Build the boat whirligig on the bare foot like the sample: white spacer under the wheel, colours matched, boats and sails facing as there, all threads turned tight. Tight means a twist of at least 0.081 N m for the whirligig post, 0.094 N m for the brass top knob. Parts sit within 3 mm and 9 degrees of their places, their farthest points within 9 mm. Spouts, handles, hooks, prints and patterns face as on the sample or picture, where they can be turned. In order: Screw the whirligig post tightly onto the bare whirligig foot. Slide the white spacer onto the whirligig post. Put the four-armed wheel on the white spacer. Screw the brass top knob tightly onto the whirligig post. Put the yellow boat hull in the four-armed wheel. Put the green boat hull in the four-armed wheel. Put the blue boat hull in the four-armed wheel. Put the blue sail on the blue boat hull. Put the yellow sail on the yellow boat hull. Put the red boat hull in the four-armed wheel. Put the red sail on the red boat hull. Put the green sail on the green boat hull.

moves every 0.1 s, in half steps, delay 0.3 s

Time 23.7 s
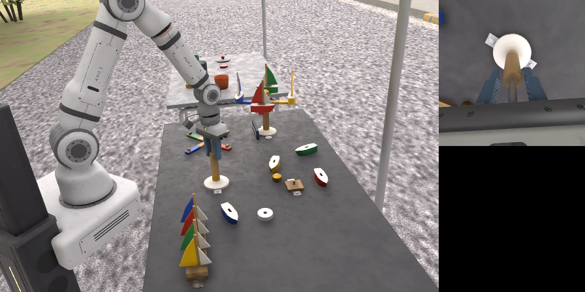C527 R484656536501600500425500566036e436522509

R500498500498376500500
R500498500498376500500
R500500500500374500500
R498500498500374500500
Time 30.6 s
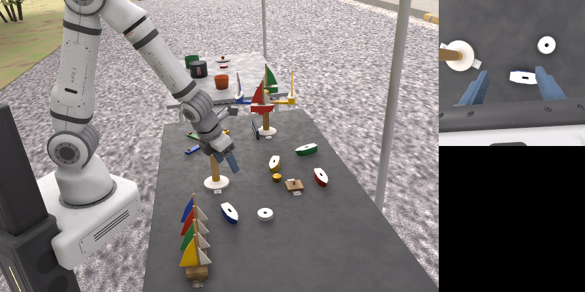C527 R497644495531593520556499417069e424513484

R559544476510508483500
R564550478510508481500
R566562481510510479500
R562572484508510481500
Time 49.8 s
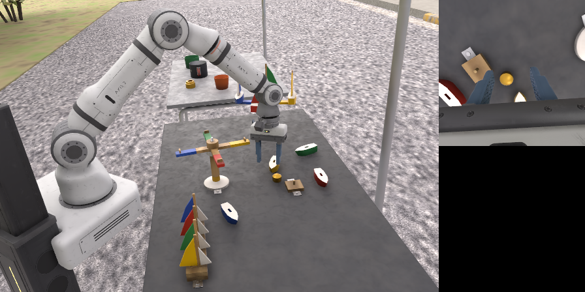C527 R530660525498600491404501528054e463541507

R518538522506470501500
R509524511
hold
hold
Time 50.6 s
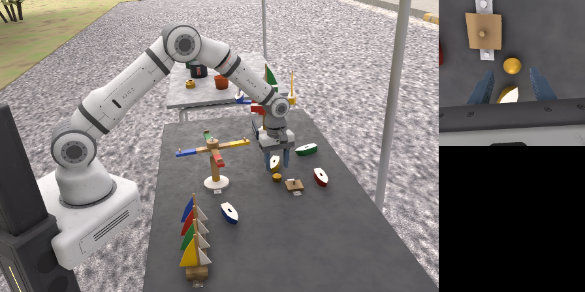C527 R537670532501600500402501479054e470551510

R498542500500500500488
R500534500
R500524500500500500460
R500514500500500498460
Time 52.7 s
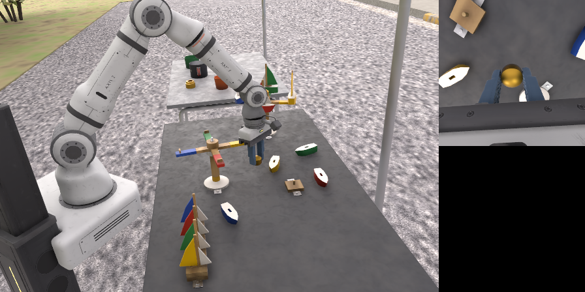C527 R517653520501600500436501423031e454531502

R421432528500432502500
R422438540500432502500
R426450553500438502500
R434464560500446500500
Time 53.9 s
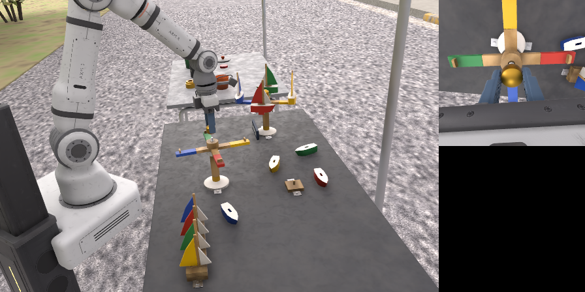C527 R484630535501600500526499404031e420513500

R498526500
R500526500
R500518500
R500512500
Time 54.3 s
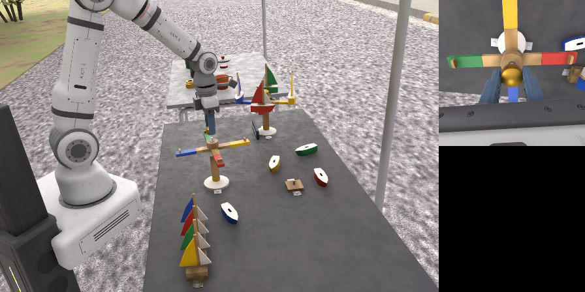C527 R484632536501600500526500404031e421513500

R500512500
R500508500
hold
hold
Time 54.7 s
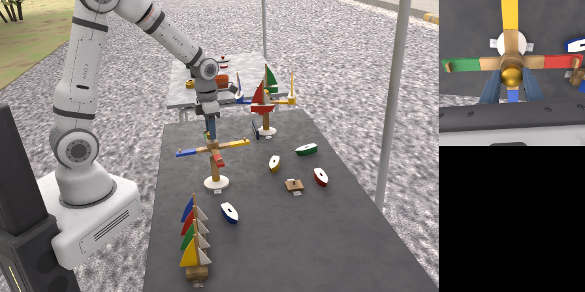C527 R484636536501600500526500404031e424514502

R500502500500550500500
R500502500500598500500
R500502500500622500500
R500502500500624500500
R500502500500626500500
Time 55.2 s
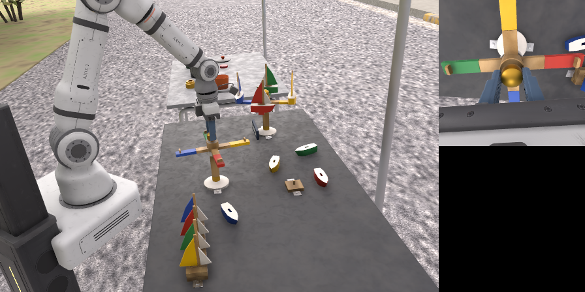C527 R484637536501600500514500401031e424515502

R500502500500626500500
R500502500500626500500
R500502500500626500500
R500502500500626500500
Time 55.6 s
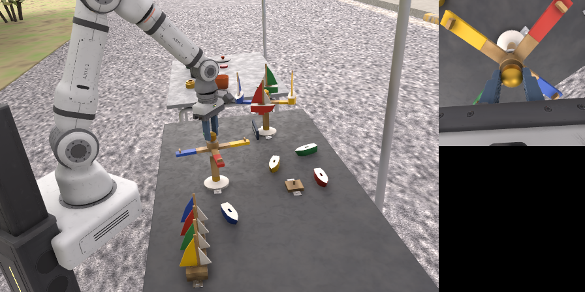C527 R484637536501600500433501426031e424515502

R500502500500626500500
R500502500500624500500
R500502500500624500500
R500502500500626500500
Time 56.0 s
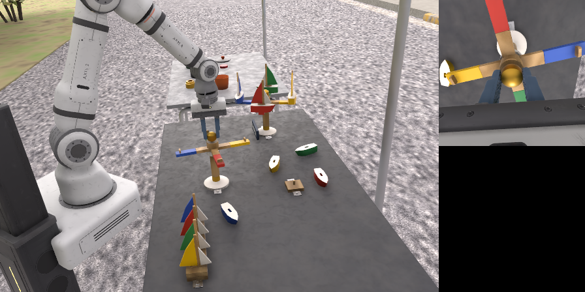C527 R484637536501600500400501506031e424515502

R500502500500626500500
R500502500500626500500
R500502500500626500500
R500502500500624500500
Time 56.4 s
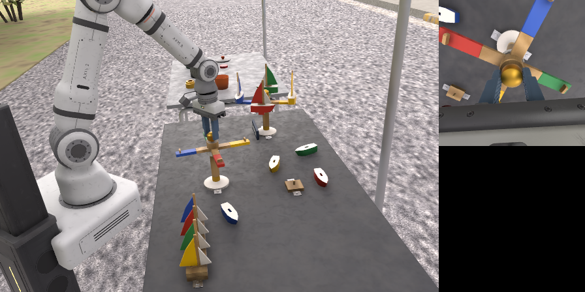C527 R484637536501600500442500581031e424515502

R500502500500624500500
R500502500500626500500
R500502500500626500500
R500502500500624500500
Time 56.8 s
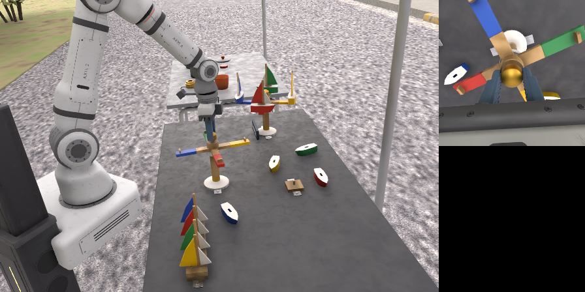C527 R484637536501600500526500596031e424515502

R500502500500624498500
R500502500500626498500
R500502500500626500500
R500502500500624500500
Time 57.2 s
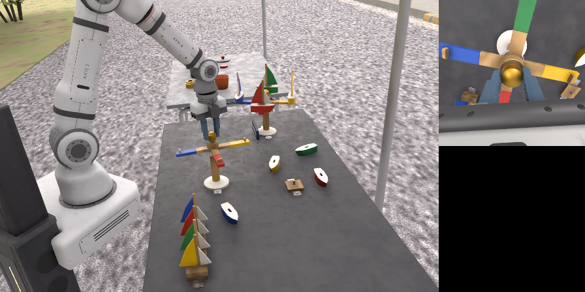C527 R484637536501600500592499540031e424515502

R500502500500616498510
R498502500500576498500
R500502500500530500500
R500502500
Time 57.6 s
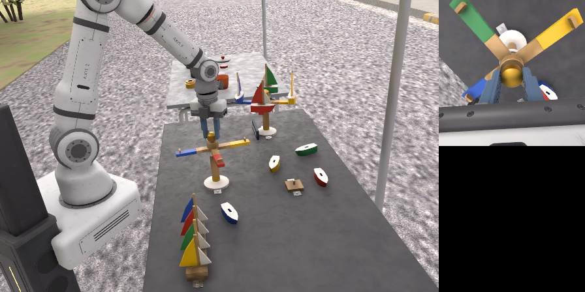C527 R484637536501600500589499454031e424515502

hold
hold
hold
R500500500500450500500
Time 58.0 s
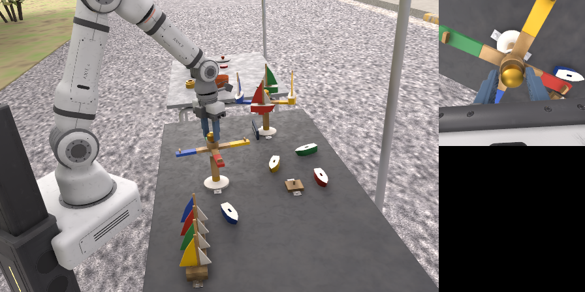C527 R484637536501600500568499427041e424515502

R500500500500402500500
R500500500500378500500
R500498500500376500500
R500498500500374500500
R500500500500376500500
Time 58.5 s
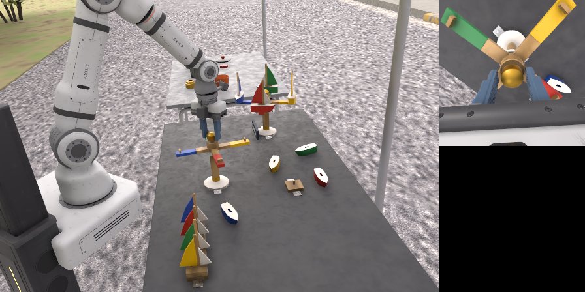C527 R484638536501600500589499454041e424515502

R500500500500376500500
R500500500500376500500
R500500498500376500500
R500500498500376500500
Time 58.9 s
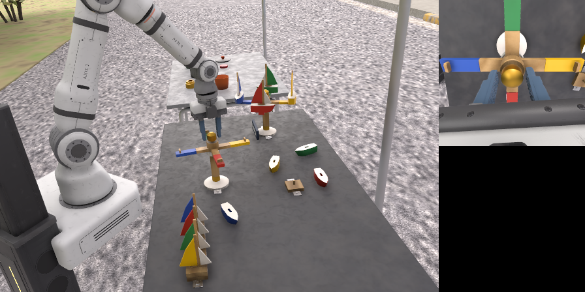C527 R484637536501600500592499540041e424515502

R500498500500374500500
R500498500500374500500
R500500500500376500500
R500500500498376500500
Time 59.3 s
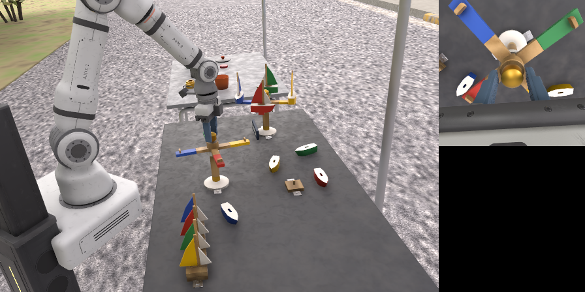C527 R484637536501600500527499596041e424515502

R500500500498376500500
R500500500500374500500
R500500500500374500500
R500498500500376500500
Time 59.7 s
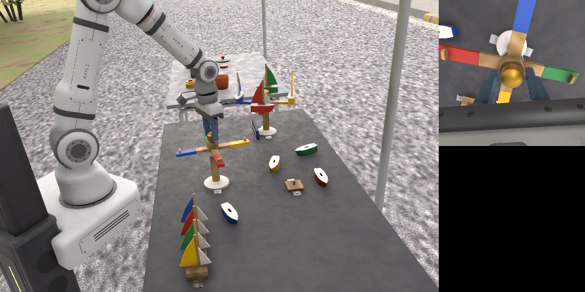C527 R484637536501600500441500581041e424515502

R498498500500376500500
R500500500500376500500
R500500500500376500500
R500500500500376500500
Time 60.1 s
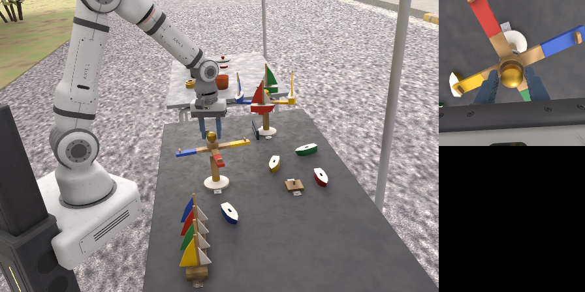C527 R484637536501600500400501505041e424515502

R500498500500374500500
R500500500500374498500
R500500500500376498500
R500500500500384500460
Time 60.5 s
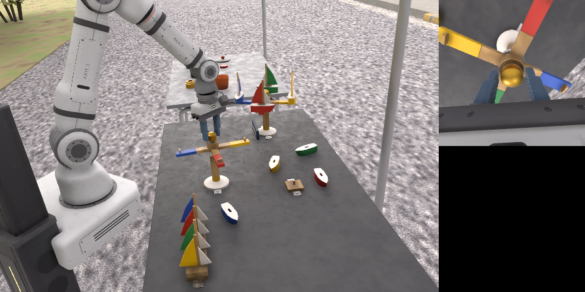C527 R484637536501600500434500425041e424515502

R500498500500426500500
R500500500500470500500
hold
hold
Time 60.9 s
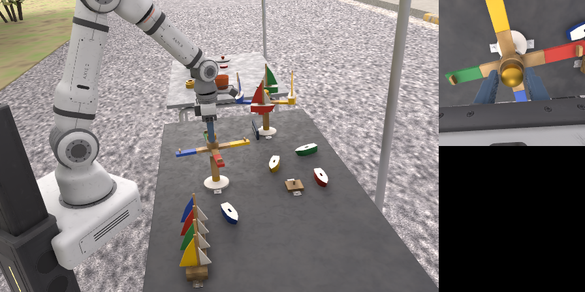C527 R484637536501600500515500401041e424515502

hold
hold
hold
R500500500500550500500
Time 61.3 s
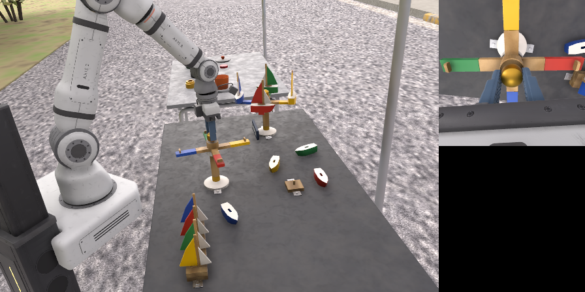C527 R484637536501600500528500404030e424515502

R500500500500600500500
R500500500500624500500
R500500500500624500500
R500500500500624500500
R500500500500624500500
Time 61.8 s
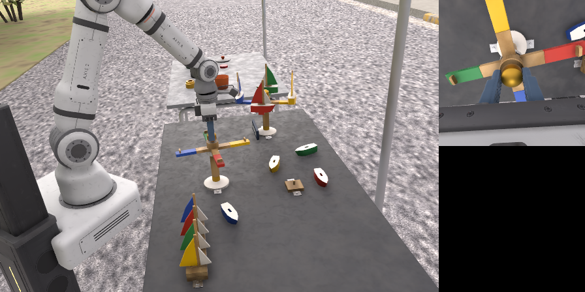C527 R484637536501600500494500400030e424515502

R500500500500624500500
R500500500500624500500
R500500500500624500500
R500500500502626500500
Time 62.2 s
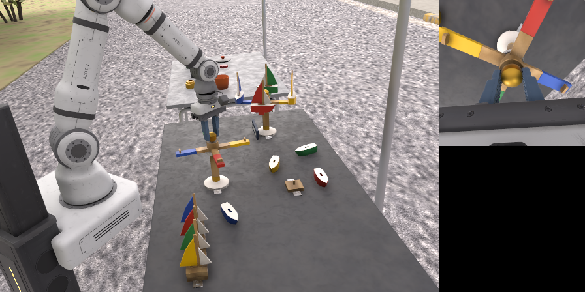C527 R484637536501600500419501442030e424515502

R500500500502626500500
R500500500500624500500
R500500500500624500500
R500500500500624500500
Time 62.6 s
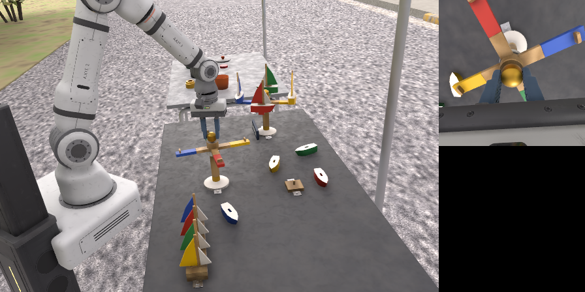C527 R484637536501600500404501527030e424515502

R500500500500626500500
R500500500500626500500
R498500500500624500500
R498500500500624500500
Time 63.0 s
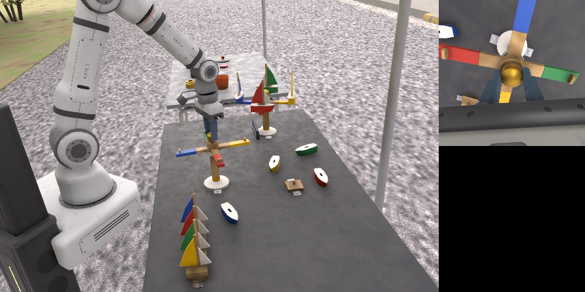C527 R484637536501600500460500592030e424515502

R500500500500624500500
R500500500500624500500
R500500500500624500500
R500500500500626500500
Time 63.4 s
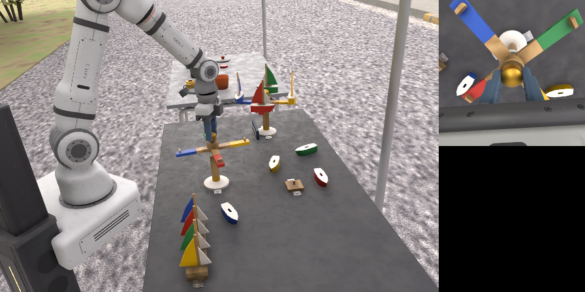C527 R484637536501600500547500588030e424515502

R500500500500626500500
R500500500500624500500
R500500500500624500500
R500500500500616500511
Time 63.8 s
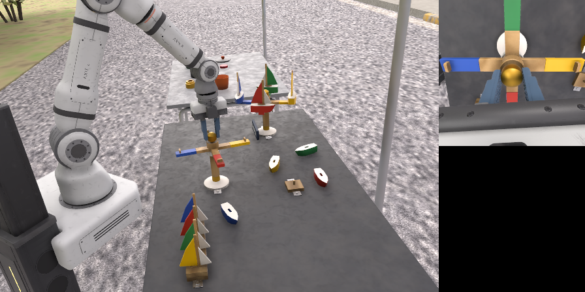C527 R484637536501600500598499519030e424515502

R500500500500576500500
R500500500500530500500
hold
hold
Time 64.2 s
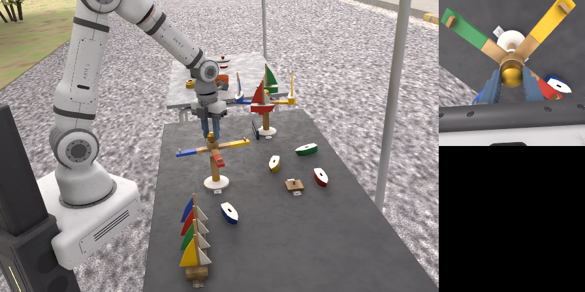C527 R484637536501600500577500437030e424515502

hold
hold
hold
R498500500500450500500
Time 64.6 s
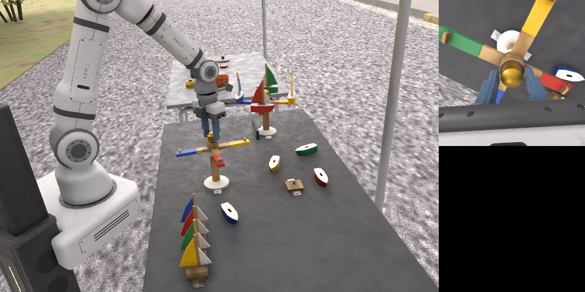C527 R484637536501600500568500427041e424515502

R498500500500402500500
R500500500500378500500
R500500500500376500500
R500500500500374500500
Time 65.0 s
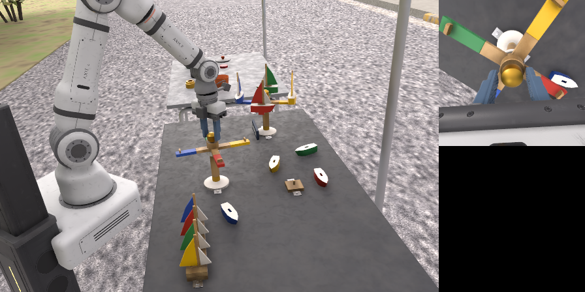C527 R483638536501600500583499444041e424515502

R500498500500374500500
R500498500500376500500
R500500500500376500500
R500500500500376500500
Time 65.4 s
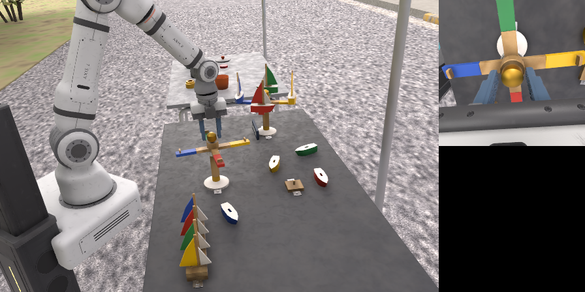C527 R484638536501600500595499530041e424515502

R500500500500376500500
R500500500500376500500
R500500500500376500500
R500500500500374500500
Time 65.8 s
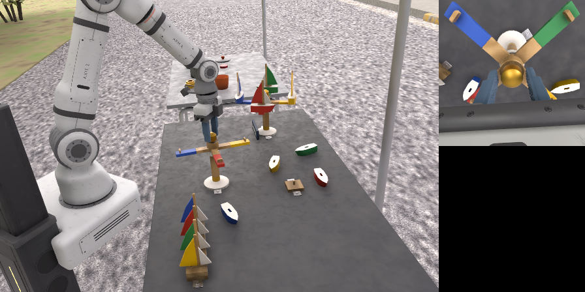C527 R484637536501600500537500593041e424515502

R500500500500374500500
R500500500500376500500
R500500500500376500500
R500500500500376500500
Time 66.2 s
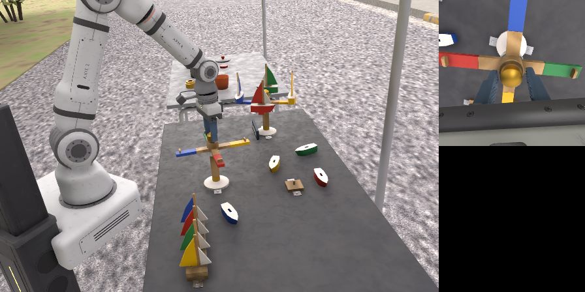C527 R484637536501600500450500587041e424515502

R500498498500376500500
R500498498500376498500
R500500500500374498500
R500500500500374500500
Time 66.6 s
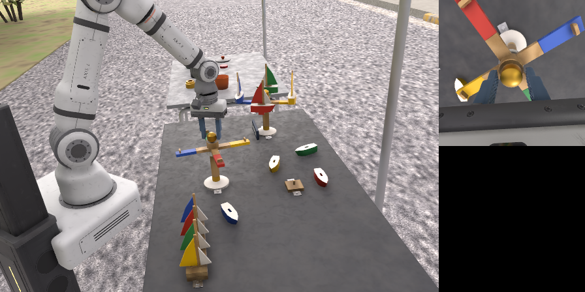C527 R484638536501600500401500516041e424515502

R500500500498376500500
R500500500500376500500
R498500500500376500500
R500500500500376500500
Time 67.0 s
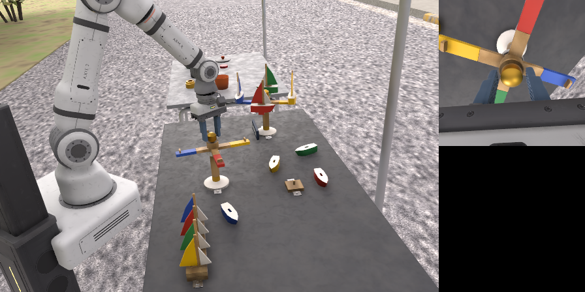C527 R484637536501600500426501433041e424515502

R500500500500384500460
R500500500500424500500
R500498500500470500500
hold
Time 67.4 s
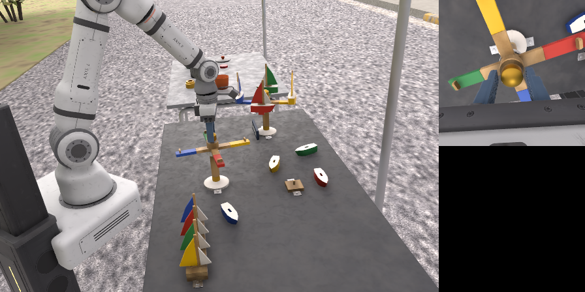C527 R484638536501600500505500400041e424515502

hold
hold
hold
hold
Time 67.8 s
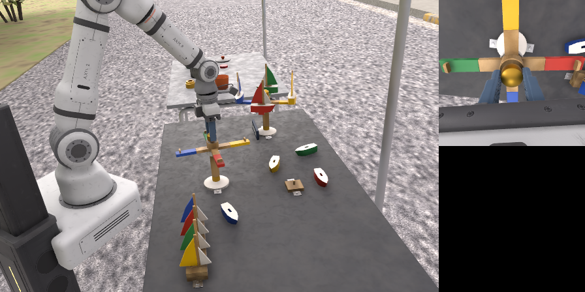C527 R484638536501600500528500404031e424515502

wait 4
R500498500500548500500
R500498500500598500500
R500498500500622500500
R500498500500624500500
R500498500500626500500
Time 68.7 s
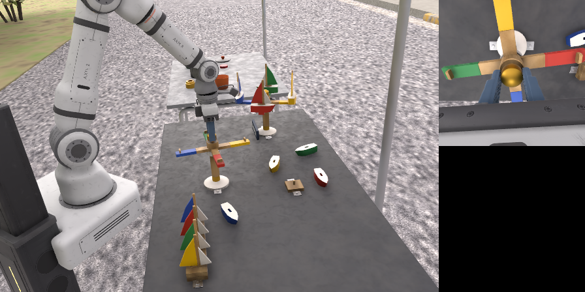C527 R484638536501600500505500400031e424515502

R500498500500626500500
R500498500500624500500
R500498500500624500500
R498498500500624500500
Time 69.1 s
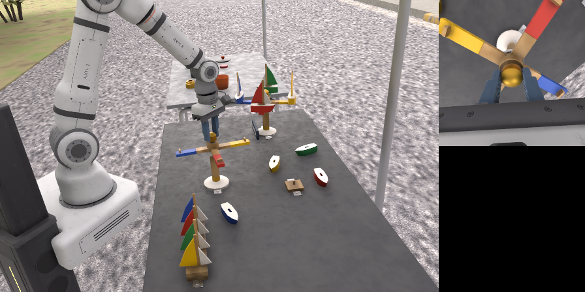C527 R484638536501600500426501433031e424515502

R498498500500624500500
R498498500500624500500
R498498500500626500500
R498498500500626500500
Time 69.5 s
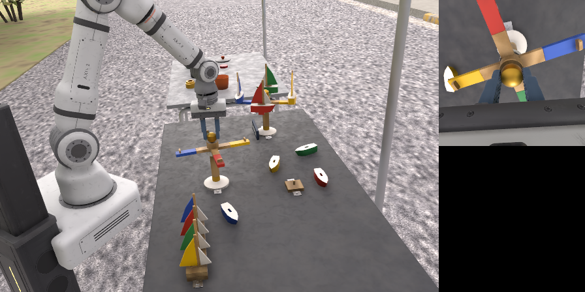C527 R484638536501600500401501516031e424515502

R498498500500624500500
R498498500500624500500
R498498500500624500500
R498498500500626500500
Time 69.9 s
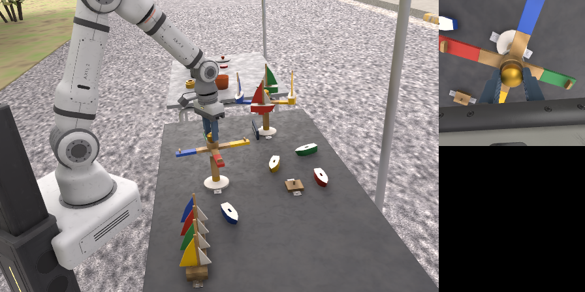C527 R484638536501600500451500587031e424515502

R498498500500626500500
R498498502500624500500
R498498502500624500500
R498498502502624500500
